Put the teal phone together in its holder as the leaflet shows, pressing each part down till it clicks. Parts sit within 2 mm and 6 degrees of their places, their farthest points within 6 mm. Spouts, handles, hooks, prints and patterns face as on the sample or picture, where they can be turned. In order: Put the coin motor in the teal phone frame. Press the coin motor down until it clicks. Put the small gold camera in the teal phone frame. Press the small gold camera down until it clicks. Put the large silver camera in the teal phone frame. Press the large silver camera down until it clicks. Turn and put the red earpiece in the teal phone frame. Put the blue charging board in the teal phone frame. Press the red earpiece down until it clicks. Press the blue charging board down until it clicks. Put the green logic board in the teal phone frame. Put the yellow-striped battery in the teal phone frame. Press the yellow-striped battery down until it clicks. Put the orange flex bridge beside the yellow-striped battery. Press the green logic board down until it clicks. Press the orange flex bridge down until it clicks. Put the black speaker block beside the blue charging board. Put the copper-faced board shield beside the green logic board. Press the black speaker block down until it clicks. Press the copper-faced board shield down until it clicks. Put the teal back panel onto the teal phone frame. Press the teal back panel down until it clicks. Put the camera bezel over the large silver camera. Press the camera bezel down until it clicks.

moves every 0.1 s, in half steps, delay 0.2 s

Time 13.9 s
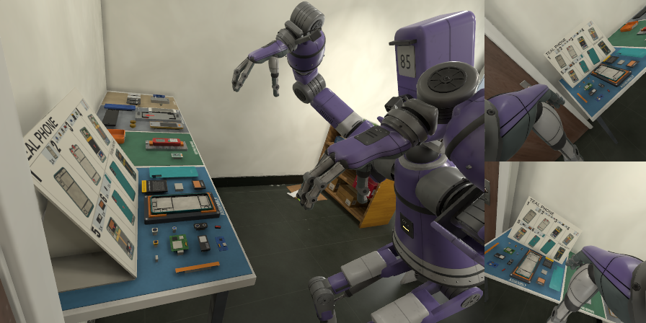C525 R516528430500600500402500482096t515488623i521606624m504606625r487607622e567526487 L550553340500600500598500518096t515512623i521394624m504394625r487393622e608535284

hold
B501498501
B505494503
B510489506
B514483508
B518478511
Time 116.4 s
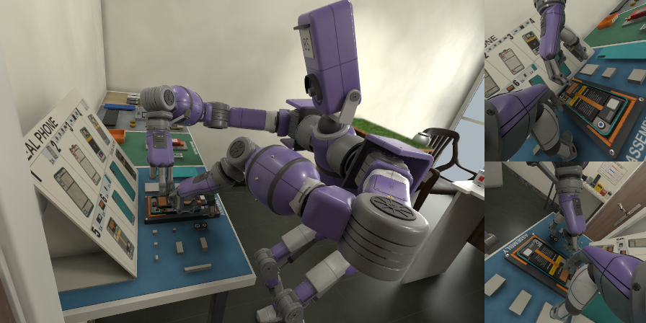C525 R461595399494599515534516407074t515503624i524591625m506592625r490540566e486564474 L486603376497600499600503501025t516481606i516426608m506456575r490460566e559553317

L521502489500466500500
L519502490500472500500
L512500494500484500500
hold
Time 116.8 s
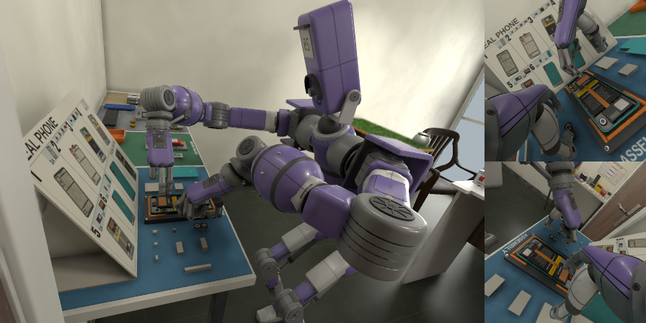C525 R461595399494599515534516407074t515503624i524591625m506592625r490540566e486564474 L490603373497600499596503527025t516481606i516426608m506456575r490460566e559553318

hold
hold
R500512500
R500522500
R500524500
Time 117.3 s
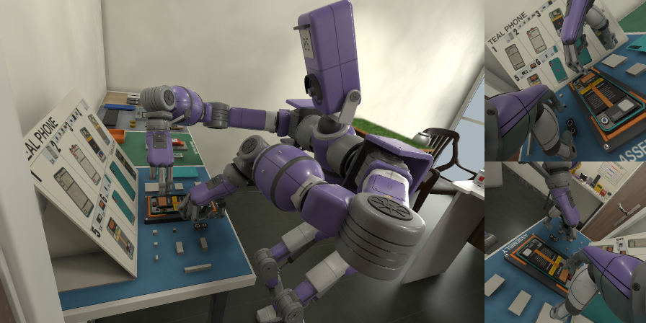C525 R461595399494599515534516407074t515503624i524591625m506592625r490540566e486564474 L492603373497600499594503534025t516481606i516426608m506456575r490460566e558553318

R500518500
R500514500
R500514500
R500516500
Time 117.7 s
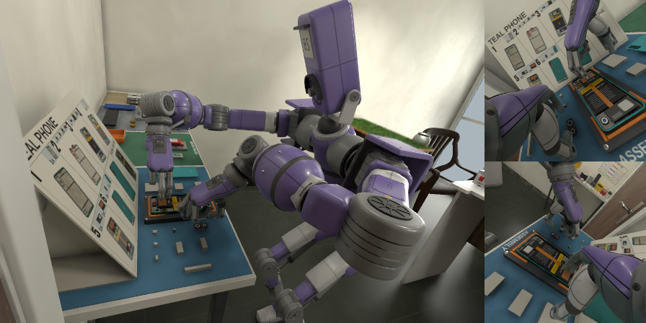C525 R461599399494599515534516407074t515503624i524591625m506592625r490540566e487566475 L492603373497600499594503534025t516481606i516426608m506456575r490460566e558553318

R500522502
R500528502
R497534503 L498502500
R497536503
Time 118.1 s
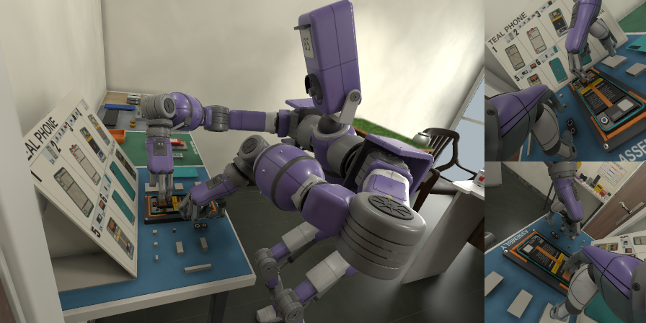C525 R461600399494599513534514407072t515503624i524590625m506590625r490540566e487568475 L492603373497600499594503534025t516481606i516426608m506456575r490460566e558553318

R499536504i500502501m500503501
hold
Ri500503501m500504501
R497526503m500505501
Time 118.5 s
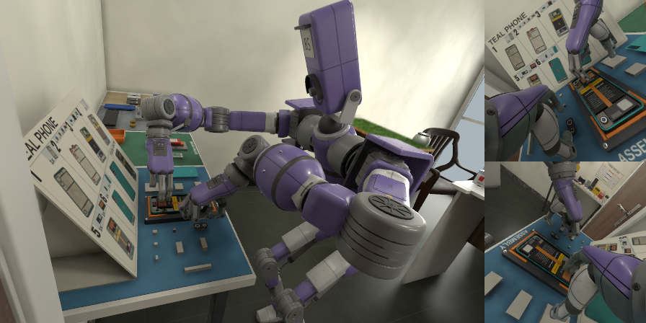C525 R461601399495599510534511407071t515503624i524589625m506589625r490540566e487569476 L492603373497600499594503534025t516481606i516426608m506456575r490460566e558553318

R497516503i500504500
R500504502i500504500m500505501
R499494504t500498500i500505500m500507501
R499484512506500501500i500506500m500507501
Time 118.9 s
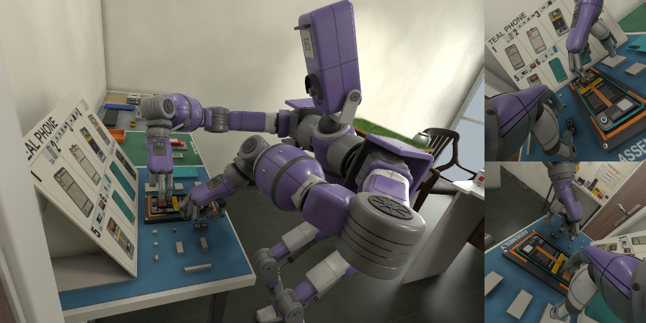C525 R461600399495599511535512407072t515503624i524590626m506590625r490540566e487569476 L492603373497600499594503534025t516481606i516426608m506456575r490460566e558553318

R499478529500500500500t500498500i500501500
R498484561494500499500i500499500m500499499e503496564
R495498591490500498500i500498500m500497499e509512593 Le501492504
R493508609487500495500i500499500m500497499e519522603
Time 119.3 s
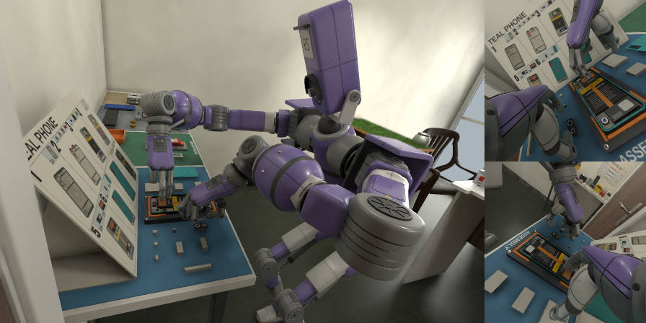C525 R461598402495599513534514407080t515501624i524596626m506597626r490540566e487567477 L492603372497600499594503534025t516481606i516426608m506456575r490460566e558553318

R494514612487500493500m500498500e528524601
R495514601487500495500e528516589
R495514589489500495500
R497508565493500496500
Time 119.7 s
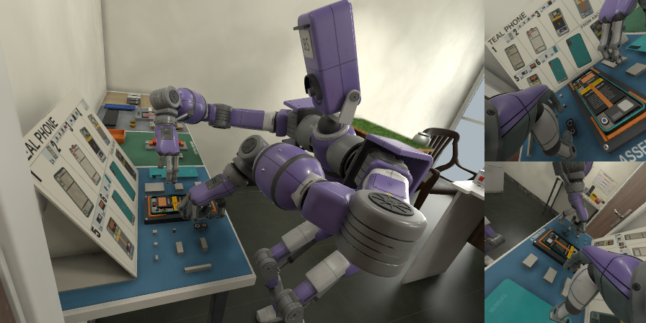C525 R460598422498600504535505406078t515501624i524594626m506594625r490540566e490570498 L492603373497600499594503534025t516481606i516426608m506456575r490460566e558552318

R497504538
R498504516
R499502504
hold
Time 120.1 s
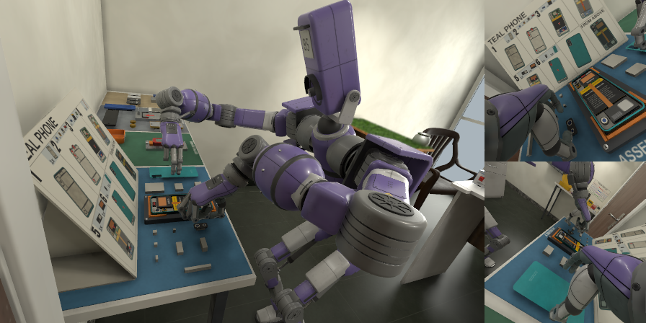C525 R459600436500600498535499406078t515501624i524594626m506593625r490540566e495573509 L492603373497600499594503534025t516481606i516426608m506456575r490460566e558552318

hold
R500514498498500500500
R500530498
R500534500
R500524500
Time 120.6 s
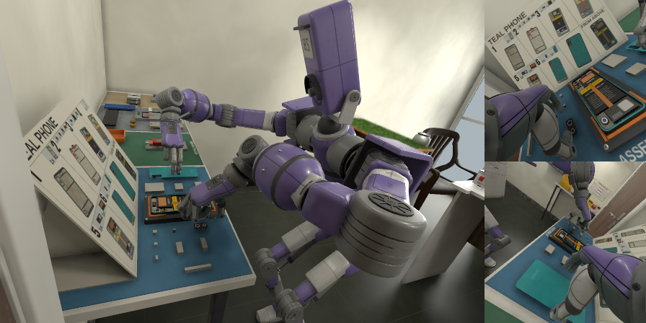C525 R459601436500600498535498406078t515501624i524594626m506593625r490540566e496573510 L492603373497600499594503534025t516481606i516426608m506456575r490460566e558552318

R500514500
hold
hold
Rt500504500i500498500m500497500
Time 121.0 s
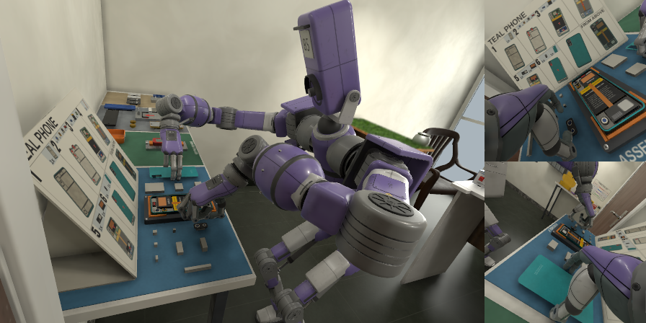C525 R459607436500600498535498406078t515501624i524594626m506593625r490540566e496575510 L492603373497600499594503534025t516481606i516426608m506456575r490460566e558552318

Rt500505500i500496500m500495500
Ri500496500m500495500
Rt500501500i501500500m501500500
Rt500503500i500501500m500499500r500500499
Rt500504500i500499500r500501498
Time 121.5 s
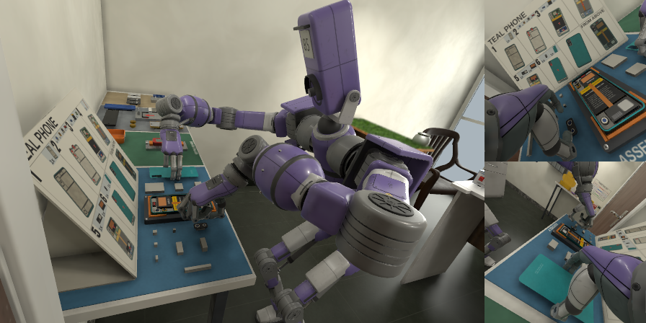C525 R459607436500600498535498406071t515504624i524590625m506590625r490540566e496575510 L492603373497600499594503534025t516481606i516426608m506456575r490460566e558552318

R500498500i500499500
Rm500498500
R500496500i500499500m500497500r500500499
R500486500
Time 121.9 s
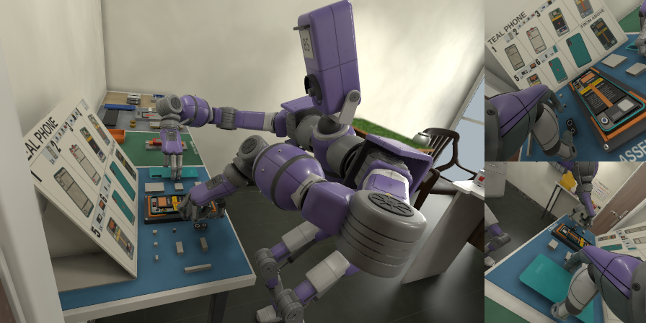C525 R459607436500600498535498406070t515506624i524590625m506590625r490541564e496575510 L492603373497600499594503534025t516481606i516426608m506456575r490460566e558552318

R501474496
R507464479
R516464459
R526478432
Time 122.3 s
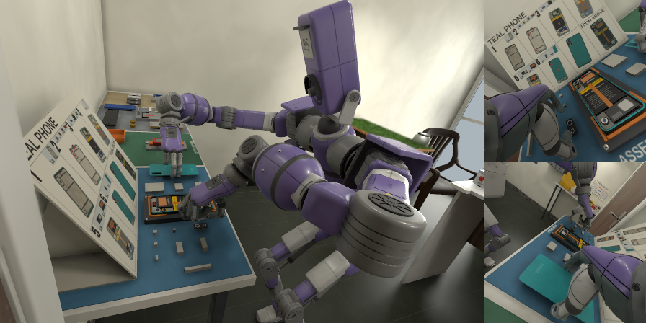C525 R459604436500600498535498406069t515506624i524590625m506590625r490541563e496574510 L492603373497600499594503534025t516481606i516426608m506456575r490460566e558552318

R533494413e480498452
R538504400e478498444
R535502401
R538504400
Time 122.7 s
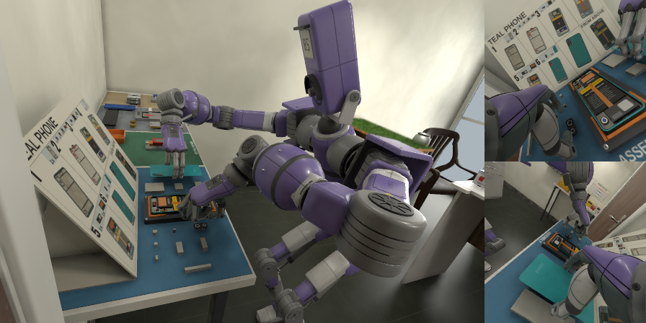C525 R464599424500600498535498406069t515506624i524590625m506589625r490541563e493573503 L492603373497600499594503534025t516481606i516426608m506456575r490460566e558552318

R537502402
R533504411
R528502426
R521502447
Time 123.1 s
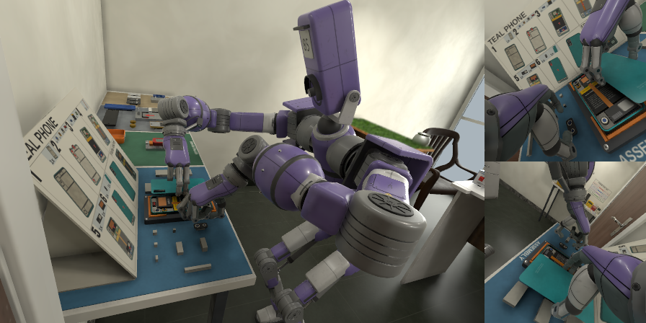C525 R471600403500600498535498406069t515506624i524590625m506589625r490541563e489574489 L492603373497600499594503534025t516481606i516426608m506456575r490460566e558552318

R511500470
hold
R501500496
Re500494502
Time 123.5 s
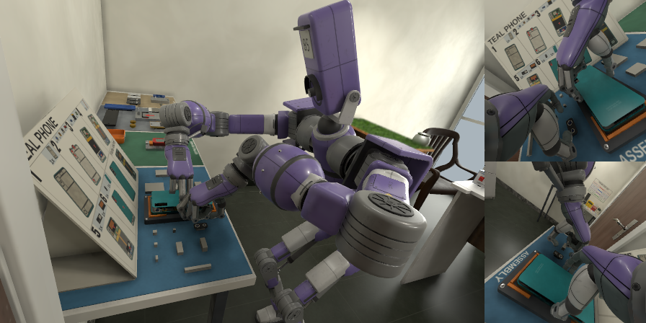C525 R476600391500600498535498406069t515506624i524590625m506589625r490541563e488574480 L492603373497600499594503534025t516481606i516426608m506456575r490460566e558552318

hold
hold
R500506502500498498500
R499510504 L500500500500498498500
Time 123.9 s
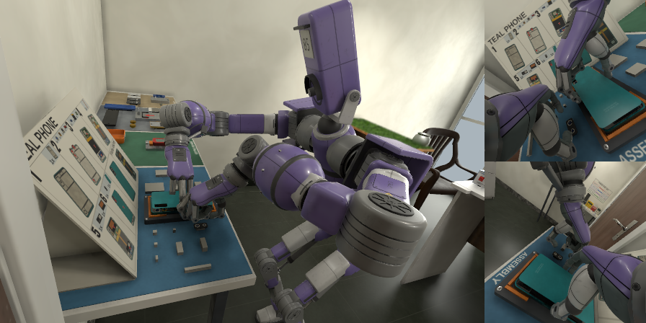C525 R476600391500600498535498406069t515506624i524590625m506589625r490541563e488573480 L492603373497600499594503534025t516481606i516426608m506456575r490460566e558552318

R500510502
R500508502500498500500t499502500m500499500
Rt500501500
Rt500499500i500501500m500501500
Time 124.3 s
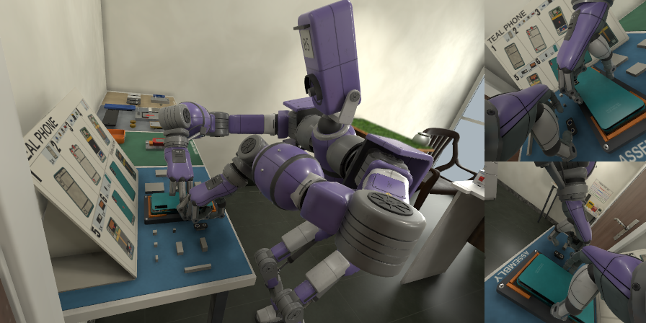C525 R476602391501600498535498407069t515506624i524590625m506589625r490541563e488574480 L492603373498600499594502535025t516481606i516426608m506456575r490460566e558552318

Rt500499500i500502500
Rt500498500i500503500m500502500
Rt500497500i500503500m500503500
Rt500494500i500504500m500505500
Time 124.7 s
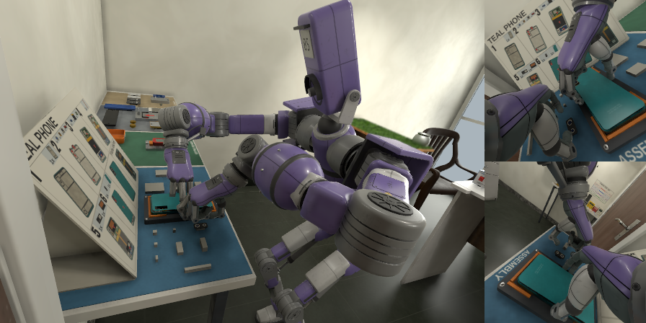C525 R476602391501600498536498407071t515504624i524591625m506590625r490541563e488574480 L492603373498600499594502535025t516481606i516426608m506456575r490460566e558552318

Ri500502500m500503500r500500502
Rt500497500
hold
R500498500r500500501
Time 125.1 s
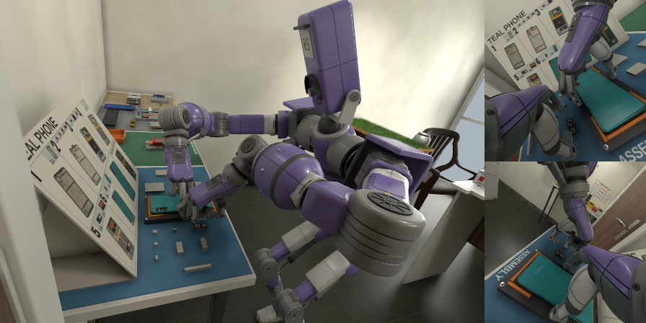C525 R476602391501600498536498407081t515499624i524595626m506595625r490541564e488574480 L492603373498600499594502535025t516481606i516426608m506456575r490460566e558552318

R500486500
R498470501
R495460511505500503500
R492462525511502505500
R487476538519502507500
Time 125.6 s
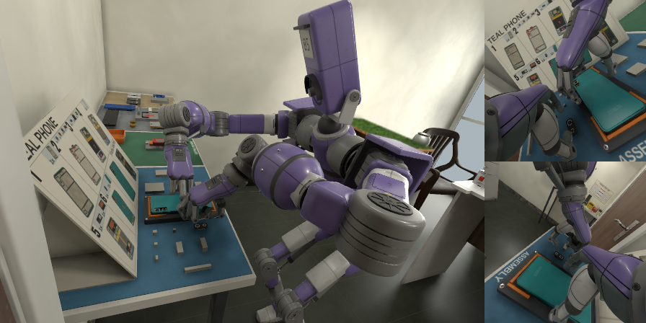C525 R476600391501600498536498407081t515498624i524595626m506595625r490541566e488573479 L492603373498600499594502535025t516481606i516426608m506456575r490460566e558552318

R483492545521502507500
R485500536517500506500
R491500522511500505500
hold
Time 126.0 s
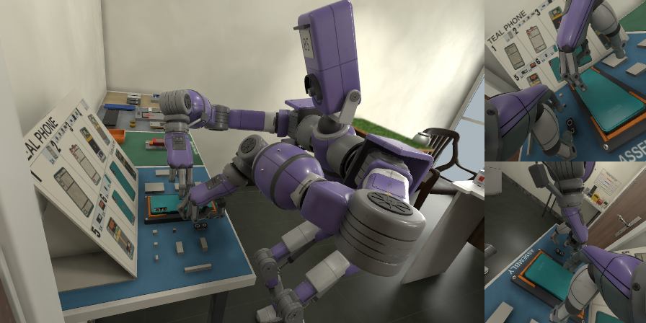C525 R473594399497600509535510407081t515498624i524595626m506595625r490541566e487568481 L492603373498600499594502535025t516481606i516426608m506456575r490460566e558552318

R499500504
hold
hold
R519502507
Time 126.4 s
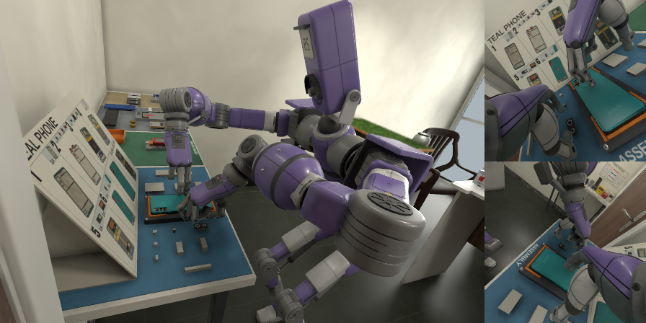C525 R472594402495599514535515407081t515498624i524595626m506595625r490541566e487566481 L492603373498600499594502535025t516481606i516426608m506456575r490460566e558552318

R538506513e502502525
R559510522500498500500e504504536
R568512526
R553516521
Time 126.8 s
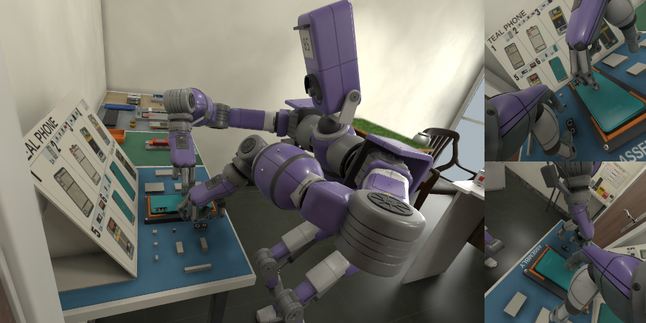C525 R475595403495599514535515408081t515498624i524595626m506595625r490541566e487567484 L492603373498600499594502535025t516481606i516426608m506456575r490460566e558552318

R528518511
R510516502
R502512500
R500506500
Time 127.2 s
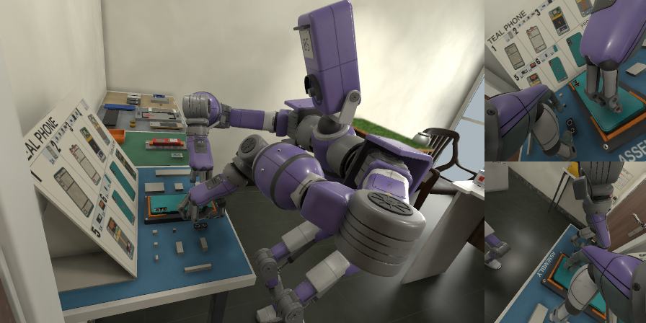C525 R486598407494599514536515408081t515498624i524595626m506595625r490541566e488569490 L492603373498600499594502535025t516481606i516426608m506456575r490460566e558552318

R502502499
R502502499502502500500
hold
hold
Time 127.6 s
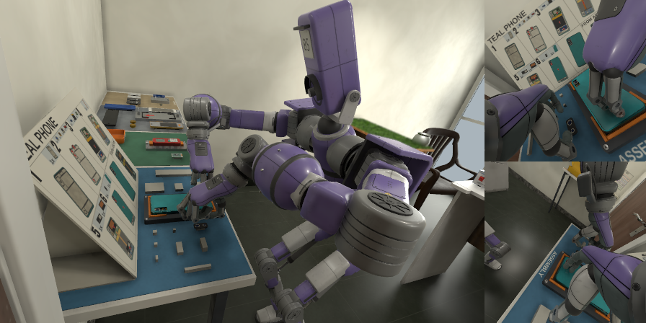C525 R486599407494599514536515408081t515498624i524595626m506594625r490541566e489570491 L492603373498600499594502535025t516481606i516426608m506456575r490460566e558552318

hold
Rm501501500
hold
R500500500m501502500
R500498500
R500496500
R500492500
R500488500m500499500
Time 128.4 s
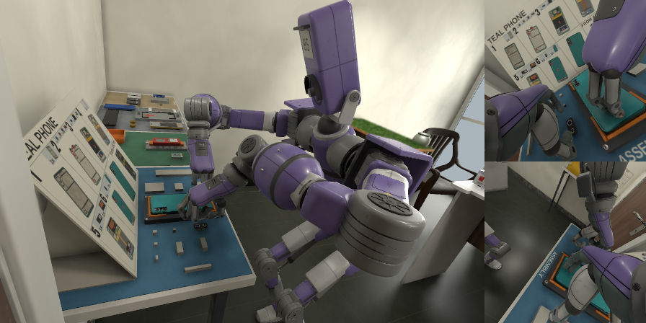C525 R486599407494599515535516408082t515498624i524595626m507595625r490541566e488570490 L492603373498600499594502535025t516481606i516426608m506456575r490460566e558552318

R496486499
R483486494
R466490486
R445492479
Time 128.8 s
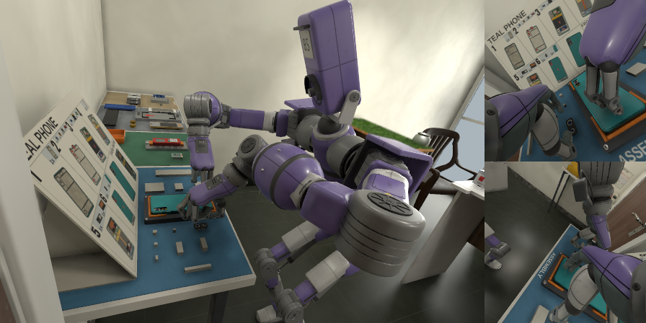C525 R486597407494599515535516408081t515498624i524595626m507595625r490541566e488569490 L492603373498600499594502535025t516481606i516426608m506456575r490460566e558552318

R436492477
R447492481
R466494488
R485498494
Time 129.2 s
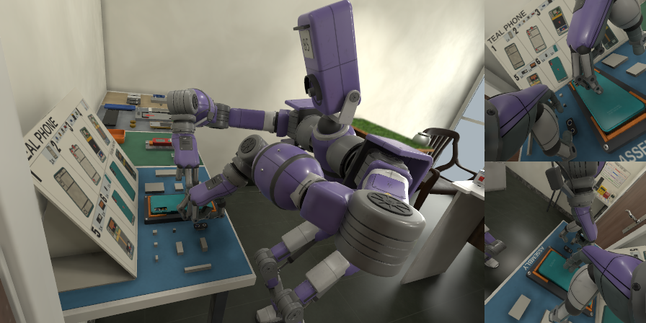C525 R475595403495599515535516408081t515498624i524595626m507595625r490541566e487567484 L492603373498600499594502535025t516481606i516426608m506456575r490460566e558552318

hold
R500500500
hold
hold
hold
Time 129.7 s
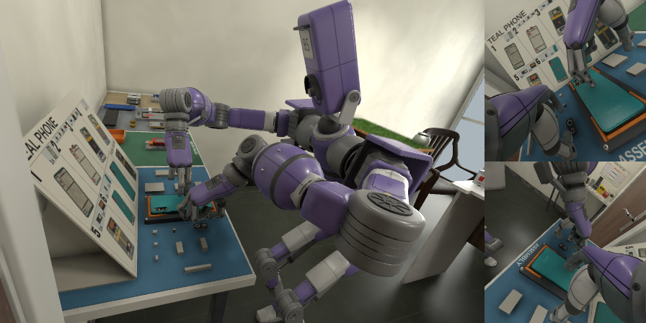C525 R472594402494599515535516408081t515498624i524595626m507595625r490541566e487566481 L492603373498600499594502535025t516481606i516426608m506456575r490460566e558552318

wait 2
R500512500500502500500
R500522500e502506509
R500524500
R498516500
R500514500
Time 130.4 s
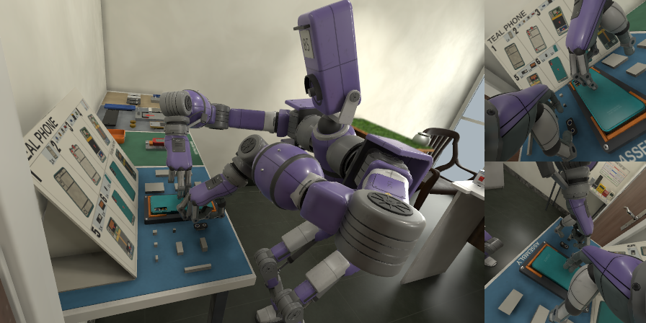C525 R472597402494599515534516407081t515498624i524595626m507595625r490541566e487567482 L492603373498600499594502535025t516481606i516426608m506456575r490460566e558552318

R500514500
R500516500
R500522500500500500500
R500528502m499501501
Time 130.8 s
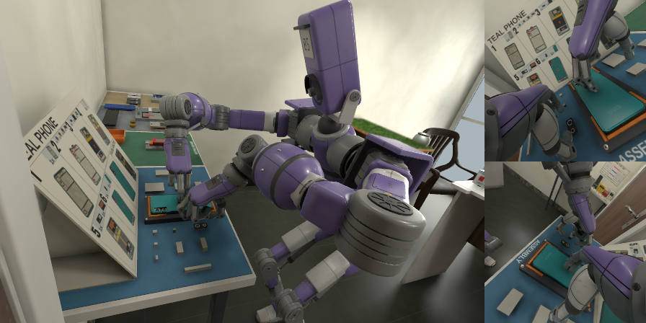C525 R472599402494599514534515407081t515498624i524595626m507594625r490541566e487568482 L492603373498600499594502535025t516481606i516426608m506456575r490460566e558552318

R500532502m499502501
R498534501
R498536501m499503501
Rm499504501
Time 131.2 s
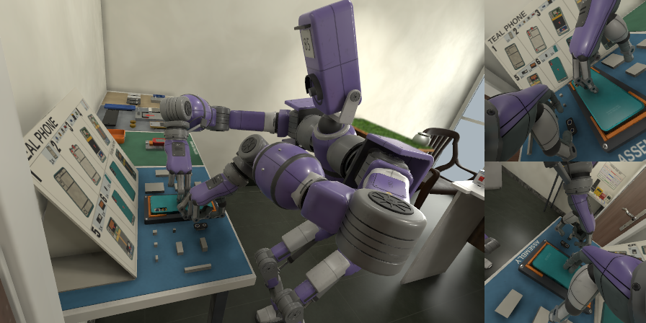C525 R472600401495599511534512407079t515498624i524593625m507592625r490541566e487570483 L492603373498600499594502535025t516481606i516426608m506456575r490460566e558552318

R497534503i500503500m499505501
R497524503
R499514504i500504500m499506501
R500504502m499506501
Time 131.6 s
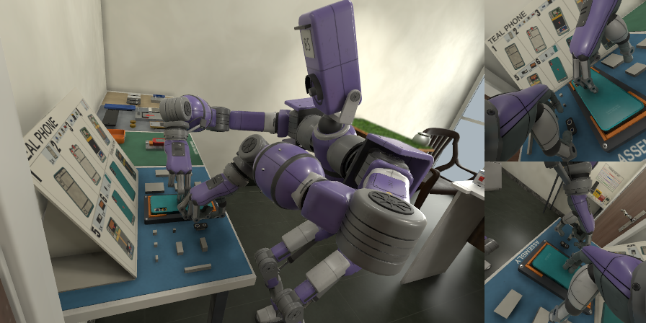C525 R472600401496599509534510407079t515498624i524593625m507592625r490541566e488570484 L492603373498600499594502535025t516481606i516426608m506456575r490460566e558552318

R502494500
R513488505
R531484509i500499500
R551488518i500498500m500498500
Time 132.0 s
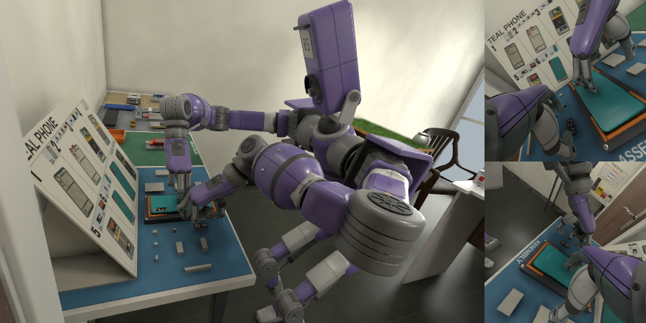C525 R472599402495599513534514407083t515498624i524596625m506597626r490541566e487569483 L492603373498600499594502535025t516481606i516426608m506456575r490460566e558552318

R560498524m501497500e504500534
R549508520m501497499e505502532
R528514511
R512514503m500499500
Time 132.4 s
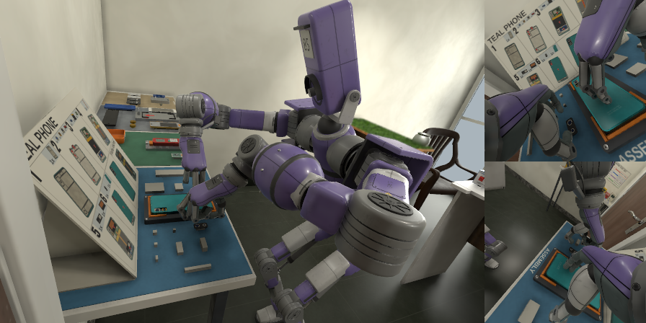C525 R482598406494599514534516407082t515498624i524595625m506596626r490541566e488569488 L492603373498600499594502535025t516481606i516426608m506456575r490460566e558552318

R502514500
R500510498
hold
R498510501
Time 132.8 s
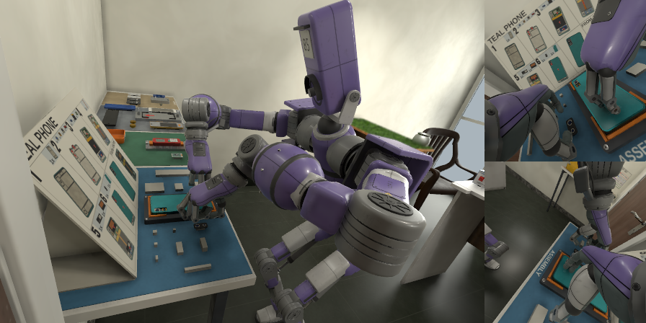C525 R485600406494599514534515407081t515498624i524594625m506594625r490541566e488570490 L492603373498600499594502535025t516481606i516426608m506456575r490460566e558552318

R497508505 L500504500
R497502503 L500516500
R496496501i500501500m500501501 L500528500500500502500
R485490494 L500530500
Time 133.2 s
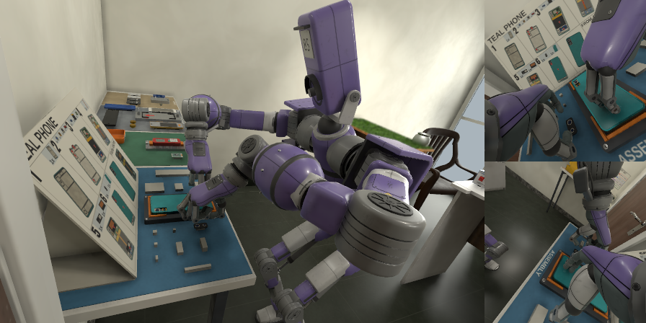C525 R485600406494599513534514407081t515498624i524594625m506595625r490541566e488570491 L492604373498600499594502535025t516481606i516426608m506456575r490460566e558552318

R466486486 L500524498t500498500i500503500
R438488475i500499500 L500514500t501496500i501505500
R417494468m500499499 Lt501496500i501505500
R407500466 L500502500i501505500
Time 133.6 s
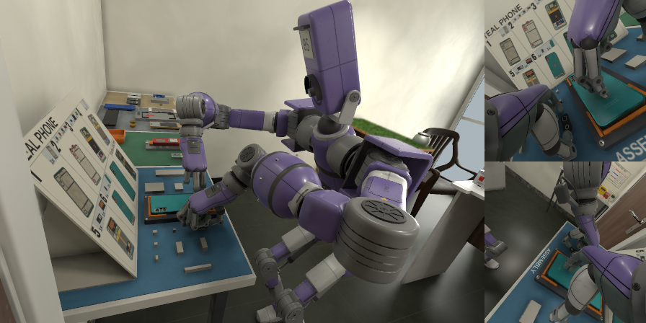C525 R480598405495599514534515407082t515498624i524595625m507595626r490541566e488569488 L492609372497600499594503535023t516480606i516427608m506456575r490460566e558555318

R417504468 Li500505500
R441508478e498486456 Lt500499500i500501500
R470512489 Lt500499499i500502499m500500499r500500499
R486514497 Lt500497499i501503498m500500497r500500497
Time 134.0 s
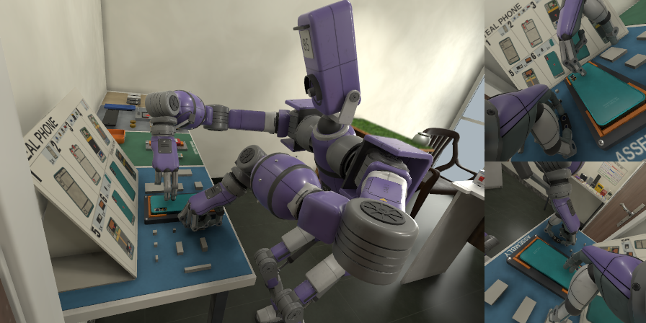C525 R463598398495599515534515407081t515498624i524594625m506594625r490541566e487567476 L492609373497600499594503535018t517477607i517432608m506456575r490460566e558555318

R496514499
R500510498 Lt500496499i501505498m500500497r500500497
R501508496i500501500m500501501 L500498500m500500497r500500497
R500508500 L500486500m500500497r500500497
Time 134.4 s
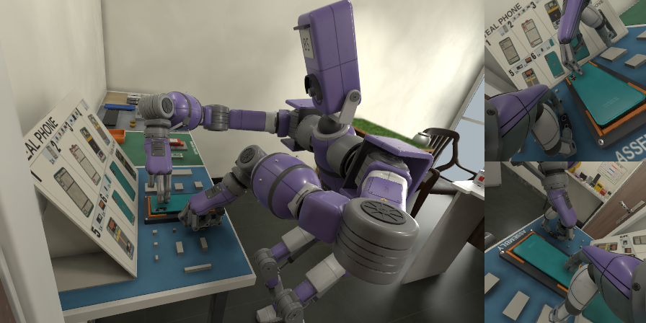C525 R460600397495599514534515407080t515498624i524594625m507594625r490541566e487566473 L492609373497600499594503535017t517476606i517432608m506456572r490460564e558555318

R499508504 L494472501m500500497r500500497
R499502504m499503500 L472466506
R500494502i500502499 L443470513m500500497r500499498
R500480500 L419484520e445486541
